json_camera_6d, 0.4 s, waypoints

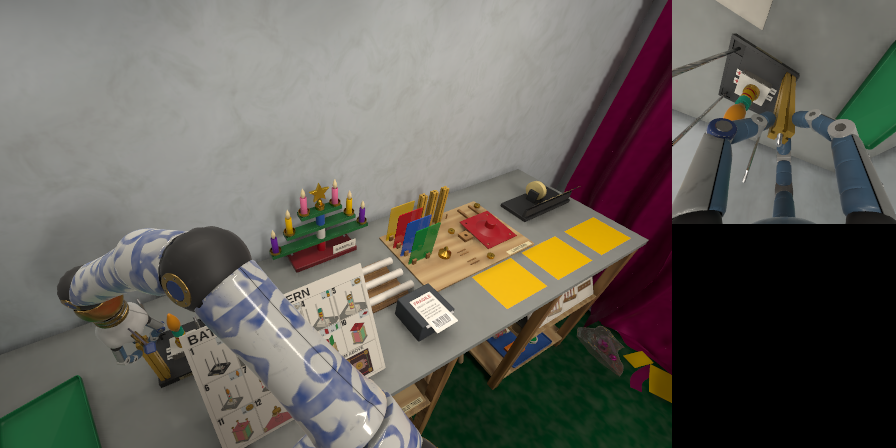R -434 268 738, -8 65 76, -89 29 -35, 23, tips 0 -19 146, 17 10 146, -17 10 146. Base. Camera 858, 0 -76 -65
{"arm": {"position": [-0.434, 0.268, 0.738], "rotation": [0.449, 0.701, -0.555, -0.890, 0.295, -0.348], "gripper": 0.023, "thumb": [0.000, -0.019, 0.146], "index": [0.017, 0.010, 0.146], "middle": [-0.017, 0.010, 0.146]}, "base": [0.000, 0.000, 0.000]}

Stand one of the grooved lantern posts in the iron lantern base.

{"arm": {"position": [-0.435, 0.273, 0.742], "rotation": [0.449, 0.701, -0.554, -0.890, 0.294, -0.350], "gripper": 0.024, "thumb": [0.000, -0.020, 0.146], "index": [0.018, 0.011, 0.146], "middle": [-0.018, 0.009, 0.146]}, "base": [0.000, 0.000, 0.000]}
